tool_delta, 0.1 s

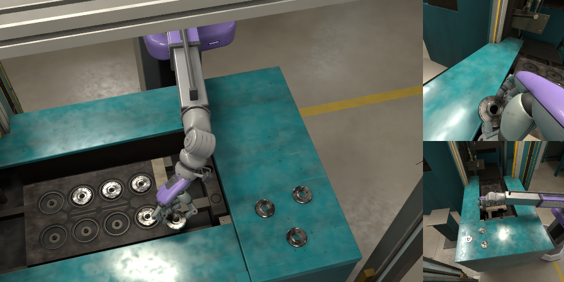R -85 1283 633, 18 88 -44, -94 3 -34, 25, tips 17 16 108, 16 78 105, 7 33 77, -8 30 69, -17 31 62. Base. Camera 1475, 1 82 57, 100 -1 0

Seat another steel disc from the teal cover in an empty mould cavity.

R476551485497500506485t500515495i502485494m500500498r500500497l501500499 B500500500
